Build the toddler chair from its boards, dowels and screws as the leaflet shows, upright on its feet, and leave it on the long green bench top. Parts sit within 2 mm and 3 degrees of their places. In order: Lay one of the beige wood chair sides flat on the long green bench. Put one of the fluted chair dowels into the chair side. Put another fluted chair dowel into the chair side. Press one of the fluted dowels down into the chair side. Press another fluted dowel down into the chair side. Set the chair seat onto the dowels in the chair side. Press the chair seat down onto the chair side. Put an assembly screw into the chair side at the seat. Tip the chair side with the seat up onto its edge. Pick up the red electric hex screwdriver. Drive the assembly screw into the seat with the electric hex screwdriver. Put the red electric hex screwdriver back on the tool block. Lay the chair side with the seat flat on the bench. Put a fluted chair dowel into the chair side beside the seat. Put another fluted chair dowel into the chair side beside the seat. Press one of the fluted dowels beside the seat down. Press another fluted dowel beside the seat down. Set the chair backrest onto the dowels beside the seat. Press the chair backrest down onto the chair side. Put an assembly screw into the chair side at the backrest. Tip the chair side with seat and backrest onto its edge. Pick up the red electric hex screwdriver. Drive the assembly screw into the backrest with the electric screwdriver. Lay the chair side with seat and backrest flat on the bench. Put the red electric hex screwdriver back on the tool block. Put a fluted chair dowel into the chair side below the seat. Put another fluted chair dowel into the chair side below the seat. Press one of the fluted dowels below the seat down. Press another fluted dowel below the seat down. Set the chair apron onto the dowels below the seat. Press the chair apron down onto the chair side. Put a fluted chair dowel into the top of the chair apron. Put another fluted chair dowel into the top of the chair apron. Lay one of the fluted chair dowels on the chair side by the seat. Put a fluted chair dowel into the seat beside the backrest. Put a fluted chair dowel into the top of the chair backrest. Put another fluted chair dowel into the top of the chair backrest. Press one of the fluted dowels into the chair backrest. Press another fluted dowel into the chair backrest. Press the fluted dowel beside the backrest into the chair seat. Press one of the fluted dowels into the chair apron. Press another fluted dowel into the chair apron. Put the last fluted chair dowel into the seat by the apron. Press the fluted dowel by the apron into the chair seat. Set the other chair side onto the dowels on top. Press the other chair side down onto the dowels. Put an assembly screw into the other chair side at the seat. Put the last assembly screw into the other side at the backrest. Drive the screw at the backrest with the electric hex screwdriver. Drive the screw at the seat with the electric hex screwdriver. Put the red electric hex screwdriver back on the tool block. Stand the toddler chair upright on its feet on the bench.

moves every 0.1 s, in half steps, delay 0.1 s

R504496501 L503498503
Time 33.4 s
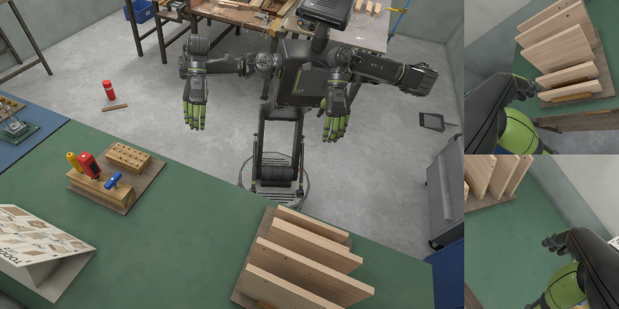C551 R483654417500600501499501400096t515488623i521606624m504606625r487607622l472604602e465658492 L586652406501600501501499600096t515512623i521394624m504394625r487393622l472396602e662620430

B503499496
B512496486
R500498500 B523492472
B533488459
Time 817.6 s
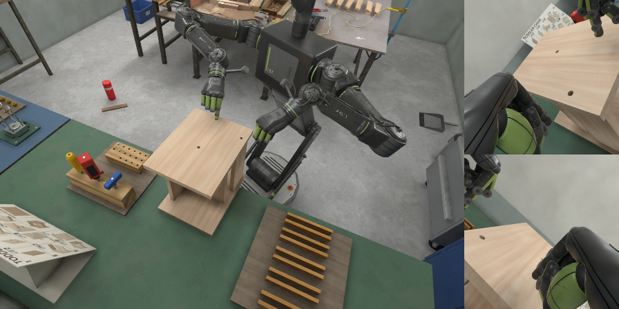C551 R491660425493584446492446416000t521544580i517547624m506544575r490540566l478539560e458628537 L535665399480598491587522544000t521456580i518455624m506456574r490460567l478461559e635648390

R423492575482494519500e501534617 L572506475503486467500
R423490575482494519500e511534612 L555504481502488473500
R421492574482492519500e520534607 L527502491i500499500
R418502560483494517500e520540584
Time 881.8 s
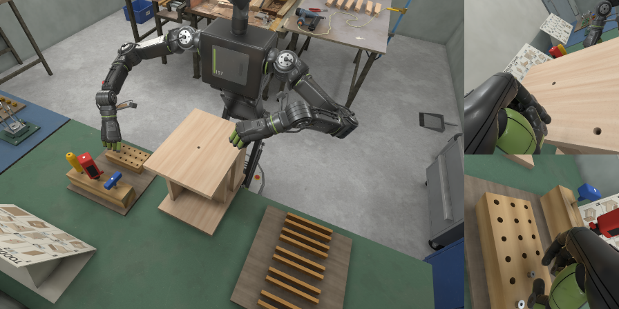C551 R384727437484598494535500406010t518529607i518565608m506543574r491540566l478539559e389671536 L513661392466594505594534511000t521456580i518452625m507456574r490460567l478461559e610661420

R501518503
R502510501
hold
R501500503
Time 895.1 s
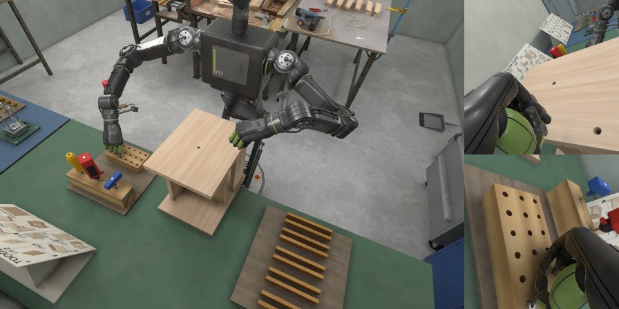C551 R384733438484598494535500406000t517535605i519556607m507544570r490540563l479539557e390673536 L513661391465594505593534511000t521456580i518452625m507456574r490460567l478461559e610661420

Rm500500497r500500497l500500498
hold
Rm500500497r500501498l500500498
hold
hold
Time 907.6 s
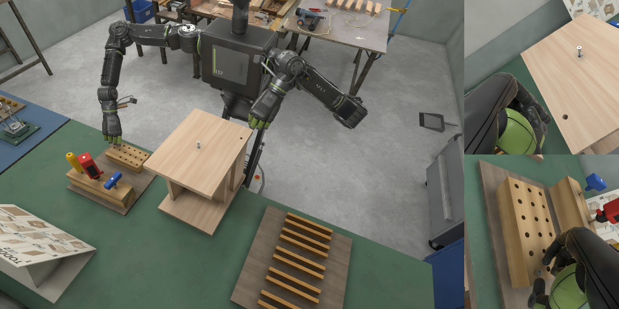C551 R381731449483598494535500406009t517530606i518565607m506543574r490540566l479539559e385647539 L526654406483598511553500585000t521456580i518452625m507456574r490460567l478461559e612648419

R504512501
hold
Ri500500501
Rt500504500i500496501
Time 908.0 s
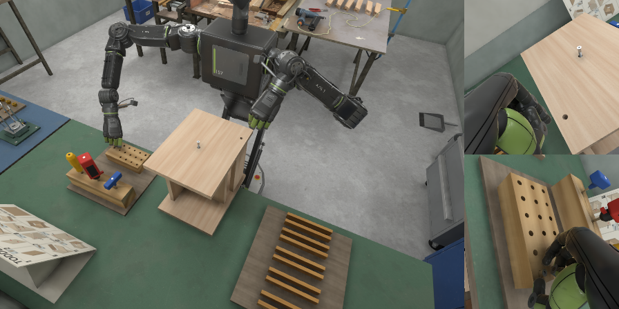C551 R381733448483598493535500406009t517530606i518565607m506543574r490540566l479539559e384648538 L526654406483598511553500585000t521456580i518452625m507456574r490460567l478461559e612648419

hold
Rt500504500i500496501
Ri500496501
Ri500496501
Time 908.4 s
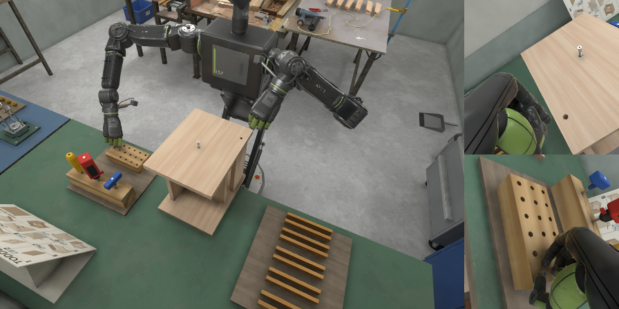C551 R381733448483598493535499406003t517534606i518561607m506543574r490540566l479539559e384648537 L526654406483598511553499585000t521456580i518452625m507456574r490460567l478461559e612648419

Ri500501500
Rt500499499i500498499m500501499
Rt501501498i501497498m500500497r500500497l500500498
hold
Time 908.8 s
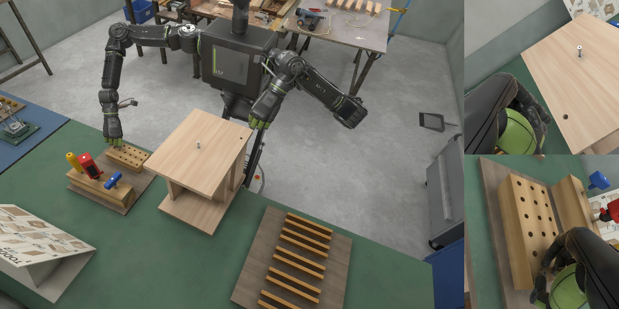C551 R381733448483598493535499406003t517534606i518561607m506543573r490540566l479539559e384648537 L526654406483598511553499585000t521456580i518452625m507456574r490460567l478461559e612648419

Rt500502499i500497499m500500497r500500497l501500497
Ri500498500m500500497r500500497
Rm500500497l501501498
Rt500501500m500500497r500500497l500500498
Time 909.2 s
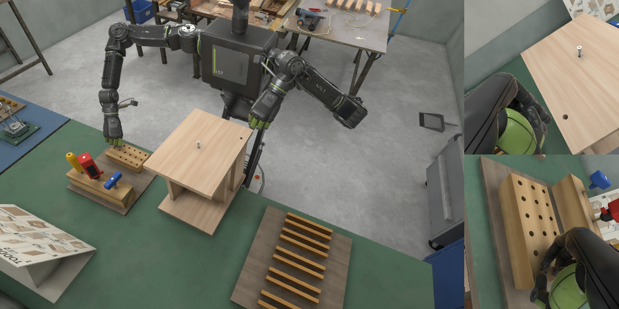C551 R381733448483598493535500406000t518536605i519558606m506543569r490540562l479539556e384648537 L526654406483598511553500585000t521456580i518452625m507456574r490460567l478461559e612648419

Rt500502500i500498500m500500497l500500498
Rr500501498l500500498
Rm500501498
Ri500498500r500501499l500501499
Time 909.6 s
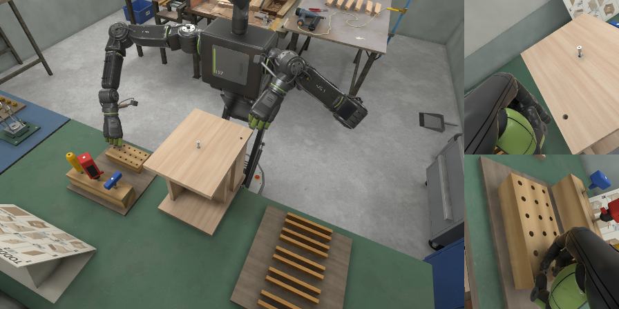C551 R381733448483598493535500406000t518536605i519557606m506543566r490540559l479540553e384648537 L526654406483598511553500585000t521456580i518452625m507456574r490460567l478461559e612648419

Rr499501499
Rl500501499
Rt500502499i500498500r500501499
Rr500501499
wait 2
Ri500497500
R499500504
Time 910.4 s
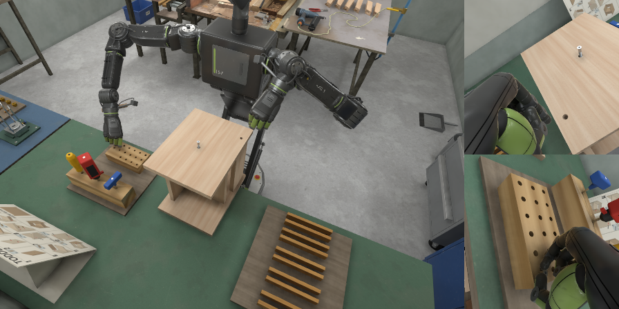C551 R381733448483598493535500406000t518536605i519557606m506544565r490542557l478541552e384648537 L526654406483598511553500585000t521456580i518452625m507456574r490460567l478461559e612648419

R499492504
R499484504t500503499
R500478500
R502476501t500501500i500498499m500500501r500500501l500500501
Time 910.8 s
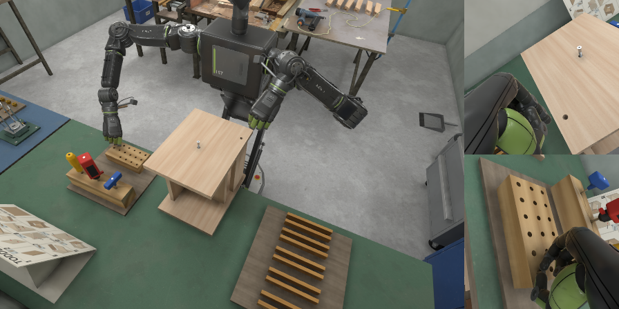C551 R381731448483598494535500406000t518537605i519556607m506544565r490542557l478541552e385648538 L526654406483598511553499585000t521456580i518452625m507456574r490460567l478461559e612648419

R502476501m500500502r500499502l500500502
R502474501
R502466501m500500502r500500502
R502458501
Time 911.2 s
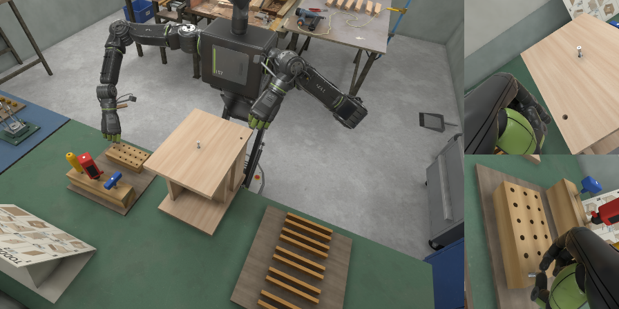C551 R381726449483598494535500406000t517537605i519556607m506544566r490541559l478541554e385647540 L526654406483598511553499585000t521456580i518452625m507456574r490460567l478461559e612648419

R501454503
R499456502
R502472501
hold
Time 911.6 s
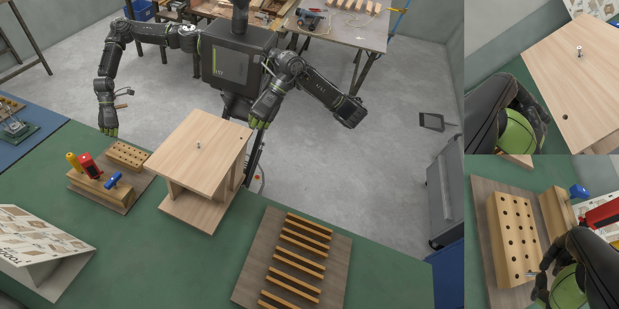C551 R381718449483598494535500406000t517537605i519556607m506544567r490542560l478541554e385645543 L526654406483598511553500585000t521456580i518452625m507456574r490460567l478461559e612648419

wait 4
R504498501
hold
hold
hold
R537470489501500498500 L543504496498488495500
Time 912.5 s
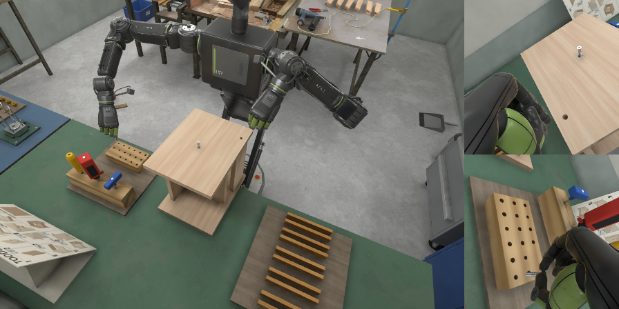C551 R381718449483598494535500406000t517537605i519556607m506544567r490542560l478541554e385645543 L526654406483598511553499585000t521456580i518452625m507456574r490460567l478461559e612648419

R572442477503500499500 L584510490497476490500
R588426473 L602512487497472490500
R590428474502500501500 L602514487497472490500
R587432472503500499500 L598514486498472488500
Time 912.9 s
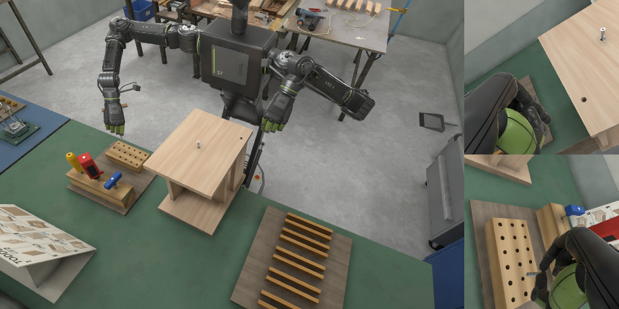C551 R393708445484599495535501406000t517537605i519556607m506544567r490542560l478541554e385644542 L540656404487599508541498591000t521456580i518452625m507456574r490460567l478461559e623645430

R583434471503500497500t501501500l501499501e496470451 L597512485499472487500
R582434473503500497500e496464447 L595512484498472488500e546462594
R581432474504500500500i500498499e498466441 L596512487496472488500e536464592
R583434475e503466434 L598512488496472488500
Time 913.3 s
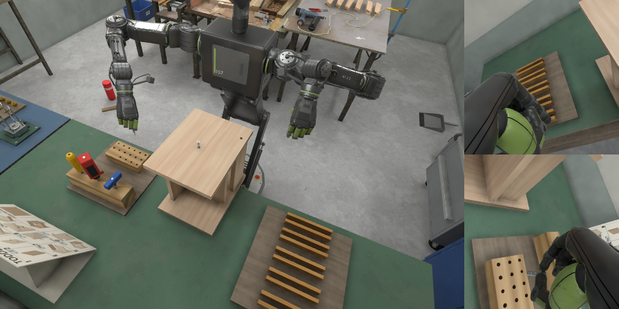C551 R411694438485599497535503406000t518537606i519556607m506544567r490542560l479540555e384638532 L561659400494600505520497598000t521456580i518452625m507456574r490460567l478461559e636638450

R586430474503500499500t500502500e507460429 L598510488496472488500
R586432474l500500499 L598512488498472488500
R584432473503500499500 L596512487498472488500
R582436473 L594514486496472488500
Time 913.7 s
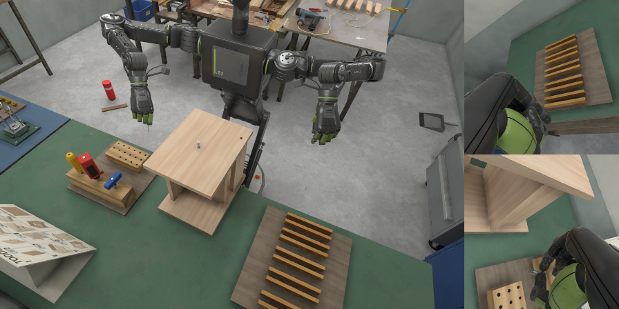C551 R429679433484599499535505406000t518537606i519556607m506544567r490542560l479540555e385630517 L582662397502600502499498600000t521456580i518452625m507456574r490460567l478461559e640631467

R582434473503500497500 L584512489498476488500
R581434474503500497500 L532500502498496499500
R581434474503500499500e544444429 L472490517500518511500
R581434474503500499500e551440432 L445484525500526515500
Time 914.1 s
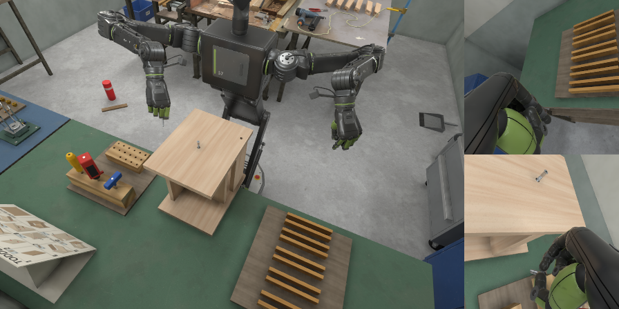C551 R447665427485599502535507407000t518537607i519556607m506544567r490542560l479540554e391621501 L597665395506600502486499599000t521456580i518452625m507456574r490460567l478461559e640628476

R581432476503500499500 L440484526500528515500
R581434476503500499500 L440486526501530518500
R581434474 L440486526501530518500
R581434474503500499500 L442484526501528518500e501518492
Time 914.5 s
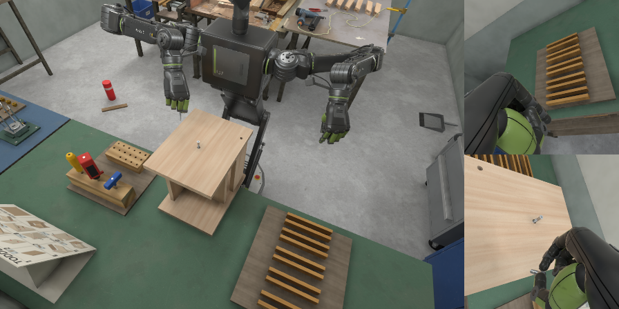C551 R465651421486599505535509407000t518537607i519556607m506544567r490542560l479540554e403609487 L585662400495600502507498600000t521456580i518452625m507456574r490460567l478461559e641629478

R581434474 L443484524501528518500e503522488
R586440474503500499500 L443486524501528518500
R588450473e588462458 L445486523502526516500
R593474473503500499500e593472457 L464490516500516511500
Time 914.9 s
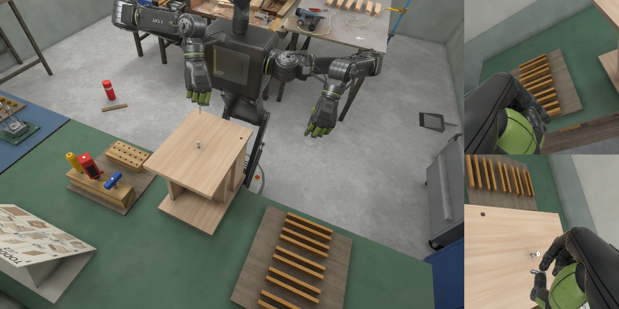C551 R484637414486599507535511407000t518537607i519556607m506544567r490542560l479540554e419600476 L572659405483598506528499596000t521456580i518452625m507456574r490460567l478461559e641633475

R597500474503500499500e591488455
R594528475503500499500e585504454
R587548477503500499500
R572566482
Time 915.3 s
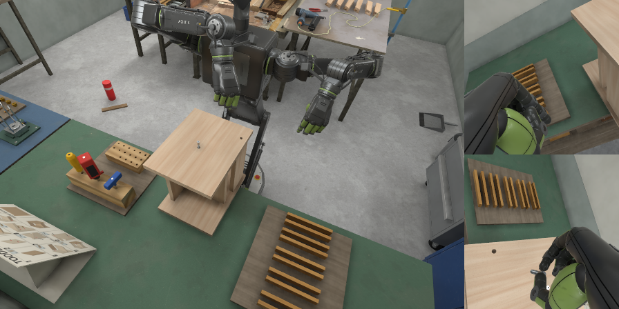C551 R505637408486599510535514407000t518537607i519556607m506544567r490542560l479540554e439597466 L568658407479598507535500594000t521456580i518452625m507456574r490460567l478461559e641634474

R555574486501500498500
R532568491
R512556498e512518486
R501532503
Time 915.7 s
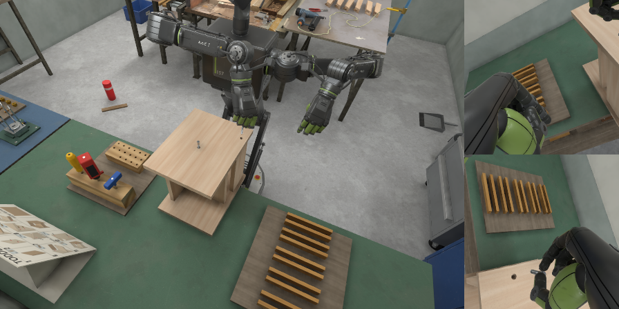C551 R517652404486598512535516408000t518537607i519556607m506544567r490542560l479540554e448603459 L568658407479597507534500594000t521456580i518452625m507456574r490460567l478461559e641634474

hold
hold
hold
hold
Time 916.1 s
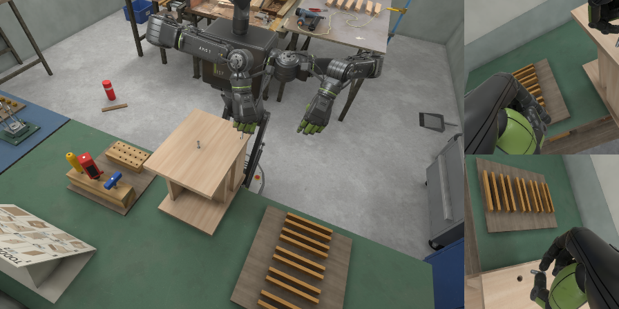C551 R518656404487598511535515407000t518537607i519556607m506544567r490542560l479540554e448604459 L568658407479597507534500594000t521456580i518452625m507456574r490460567l478461559e641634474

hold
R497498503 L497496503500502500500
R494496504
L497498501500500500500
hold
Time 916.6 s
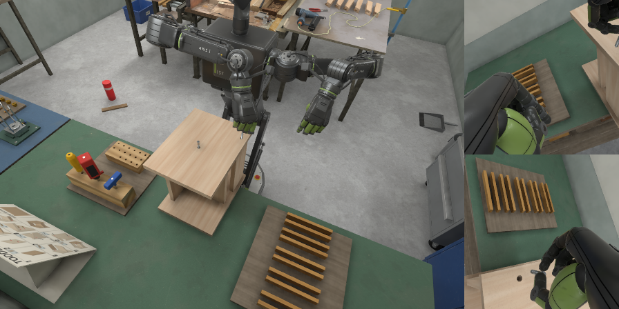C551 R517656404487598511535515407000t518537607i519556607m506544567r490542560l479540554e448604459 L568658407479597508535500594000t521456580i518452625m507456574r490460567l478461559e641634474

hold
hold
R500500504507500499500
R500502506512500498500
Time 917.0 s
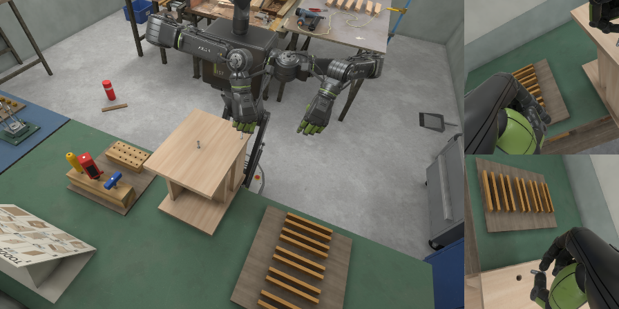C551 R517656404487598512535516408000t518537607i519556607m506544567r490542560l479540554e448604459 L568658406479597508535500594000t521456580i518452625m507456574r490460567l478461559e641634474

R500504506514500497500
R500504506514500497500
R500504506514500497500
R499504508514500497500
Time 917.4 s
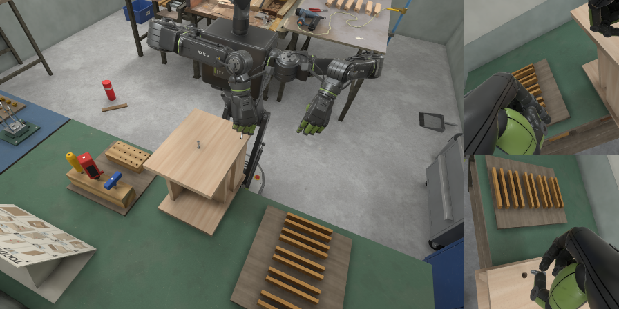C551 R518657405489597522535525410000t518537607i519556607m506544567r490542560l479540554e449607457 L568658406479597508535500594000t521456580i518452625m507456574r490460567l478461559e641634474

R499504508514500497500t499502498l500500501
R500502506514500497500
R500500504
R499500504503500499500
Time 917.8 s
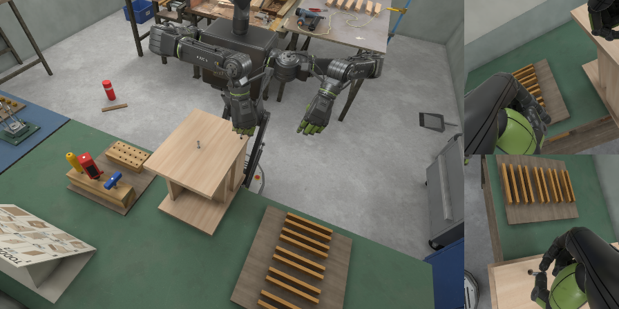C551 R518658406491594531536533413000t517537606i519556607m506544567r490542560l478540555e450610455 L568658406479597508535500594000t521456580i518452625m507456574r490460567l478461559e641634474

hold
hold
R502498505
R504498506
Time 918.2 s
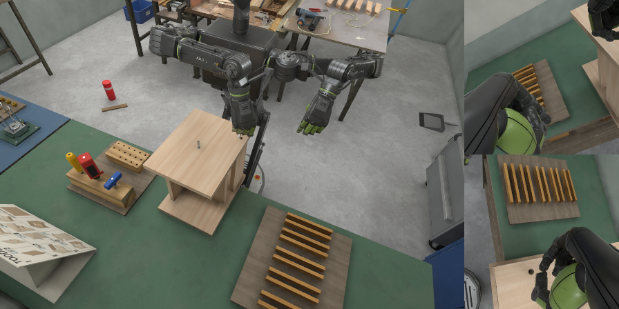C551 R518658406491594533536534413000t517537606i519555607m506544567r490542560l478540555e450610455 L568658406479597508535500594000t521456580i518452625m507456574r490460567l478461559e641634474

R504500506
R505500504
R505500504
R504498506
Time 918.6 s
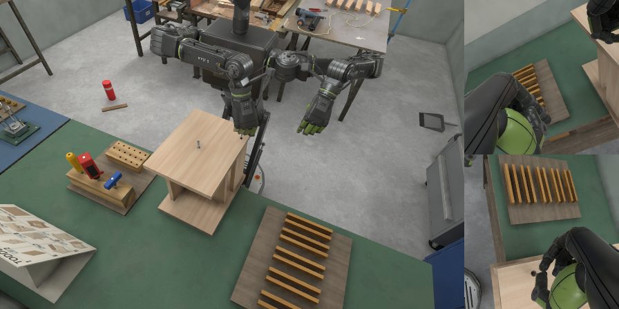C551 R519659407491594533536534413000t517537606i519555607m506544567r490542560l478540555e451610455 L568658406479597508535500594000t521456580i518452625m507456574r490460567l478461559e641634474

R504500506
R504500506
hold
R500498504
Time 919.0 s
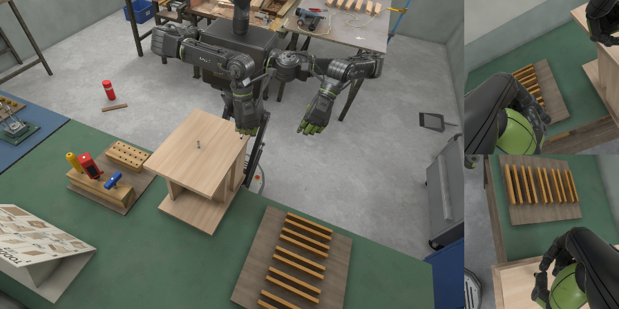C551 R520659407491594533536534413000t517537606i519555607m506544567r490542560l478540555e451610455 L568658406479597508535500594000t521456580i518452625m507456574r490460567l478461559e641634474

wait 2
R499500504
R499502504
R497504503
R495504502
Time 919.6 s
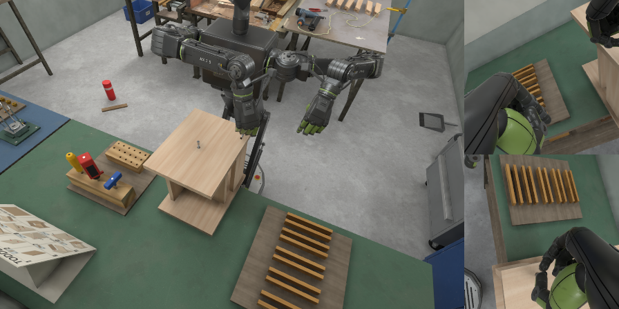C551 R520660407491594533536534413000t517537606i519555607m506544567r490542560l478540555e451610455 L568658406479597508535500594000t521456580i518452625m507456574r490460567l478461559e641634474

R495504502
R493504501
R493502501
R493502501
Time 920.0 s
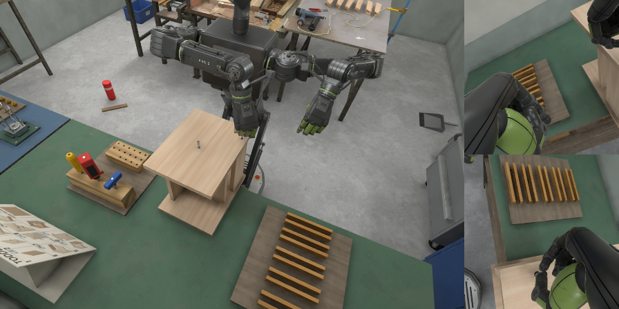C551 R519661407491594533536534413000t517537606i519555607m506544567r490542560l478540555e451611455 L568658406479597508535500594000t521456580i518452625m507456574r490460567l478461559e641634474

hold
R499498504
Rt501502500
hold
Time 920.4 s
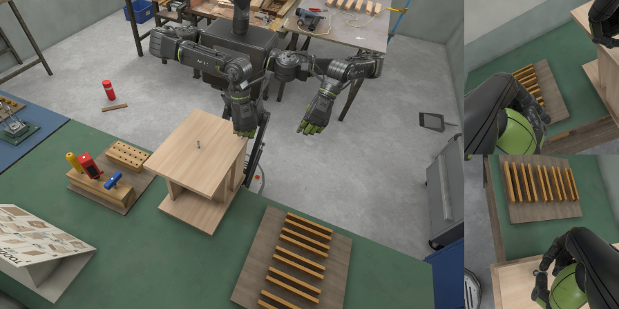C551 R519661407491594533536534413000t517537606i519555607m506544567r490542560l478540555e450611454 L568658406479597508535500594000t521456580i518452625m507456574r490460567l478461559e641634474

hold
hold
R499502504
R497506503
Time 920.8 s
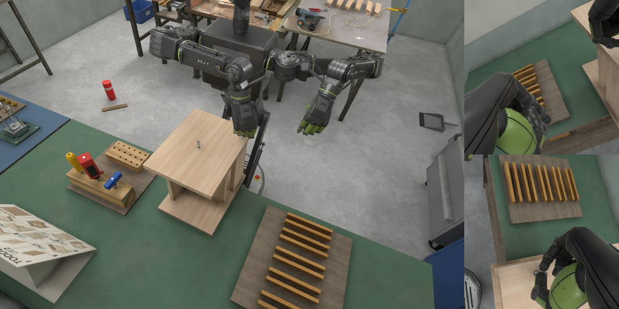C551 R519661407491594533536534413000t518538606i519555607m506544567r490542560l478540555e450611455 L568658406479597508535500594000t521456580i518452625m507456574r490460567l478461559e641634474

R495510502
R497508501
R497504501
Ri500498500
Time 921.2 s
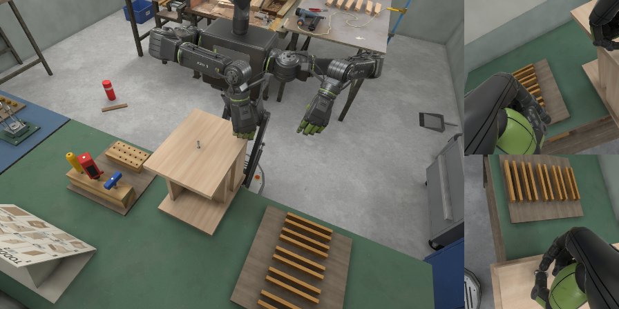C551 R518663407491594533536534413000t518539606i519555607m506544567r490542560l478540555e449612454 L568658406479597508535500594000t521456580i518452625m507456574r490460567l478461559e641634474

R499498504m500500501
Rt499503501i500497501m500500507r500498506l501499505
Rt500493501i499508501m500500503r500499503l500500502
Rt500489501i499512500m500500502r500500502l500500502
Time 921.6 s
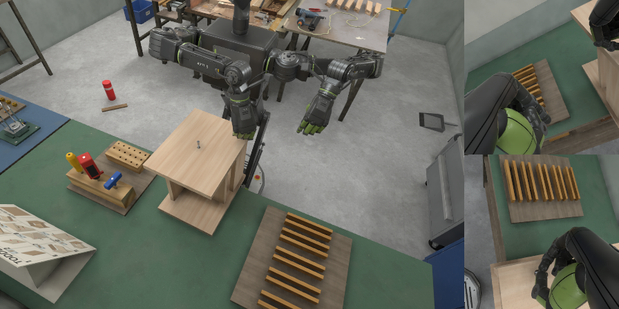C551 R518664407491594533536534413000t518540606i519553608m506543571r490540564l479539558e449613454 L568658406479597508535500594000t521456580i518452625m507456574r490460567l478461559e641634474

Rt500490501i499510500m500500502r500500502l500500502
Rt499495500m500500502r500500502l500500502
Rt500498499m500500502l501500501
hold
Rm500500501
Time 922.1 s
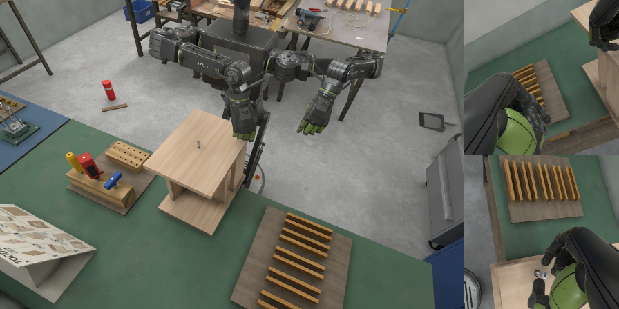C551 R518664407491594533536534413010t517529607i518565608m506544573r490541566l478539560e449612454 L568658406479597508535500594000t521456580i518452625m507456574r490460567l478461559e641634474

hold
R499496504
R499480504e509486504
R499464504
R499458504
R499462504
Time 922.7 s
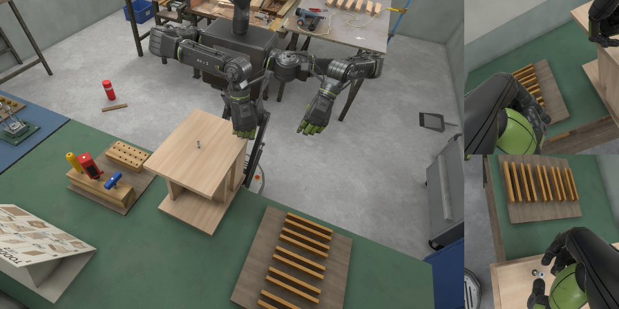C551 R518660407491594533536534413011t518529606i518565608m506543574r490541566l479539559e450610455 L568658406479597508535500594000t521456580i518452625m507456574r490460567l478461559e641634474

R499476502
R499490502
hold
hold
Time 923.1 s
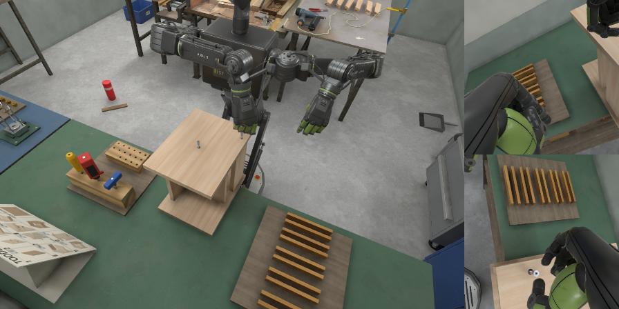C551 R518655407491594533536534413011t518529606i518565608m506543574r490541566l479539559e451608456 L568658406479597508535500594000t521456580i518452625m507456574r490460567l478461559e641634474

hold
Rt500498505i499504506m500500504r500499501
Rt500487514i498517515m499505522r500496511l500499504
Rt500473517i501531516m498528543r498511540l500499525
Rt499466511i503533508m498552543r497544553l497523546
Rt499473503i505521501m499551525r497562540l491558539
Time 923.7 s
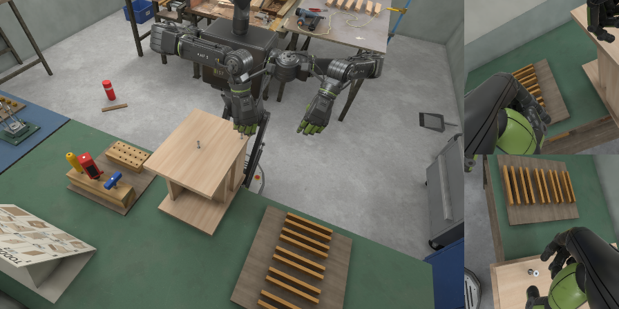C551 R518655407491594533536534413037t518515620i516584624m505550600r490538583l479536568e451608456 L568658406479597508535500594000t521456580i518452625m507456574r490460567l478461559e641634474

Rt498486499i503509499m500535507r500549514l493557517
Rt498495499m500516500r501526500l497535497
Rr500512498l501514495
Rl500508496
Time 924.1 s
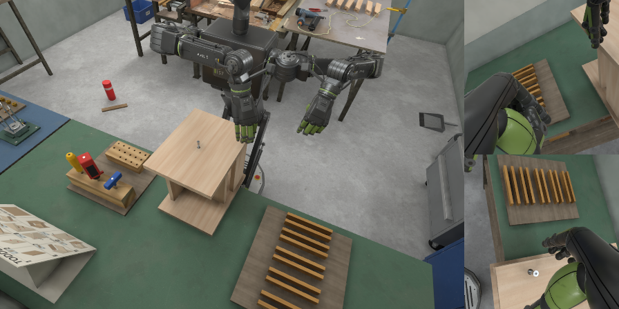C551 R518655407491594533536534413096t516488623i521605625m504604626r488600623l472595607e451608456 L568658406479597508535500594000t521456580i518452625m507456574r490460567l478461559e641634474

hold
R491496505499500502500t500505501i500495501m500494500r500495500l500499501
R455494506493496506500t500511501i500488501m500488500r500488500l500493504
R415490507486490509500t500515501m500488500r500489500
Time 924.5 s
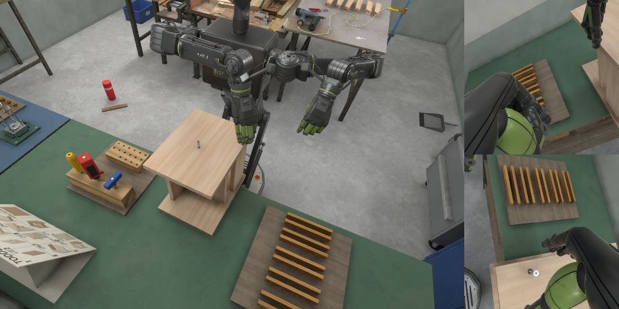C551 R518655407491594533536534413096t515489623i521602625m504604625r487605622l472603603e451608456 L568658406479597508535500594000t521456580i518452625m507456574r490460567l478461559e641634474

R396488508483486510500t500512500i500493499m500489500r500489500l500492504e419484534 L496496505
R393488509482486512500t500505500i500500499m500495500r500496500l500496502
R395488510482488512500t500502500i500498499m500496500r500496500l500496501
R397488508482488512500t500503500i500501500m500499500l500497501
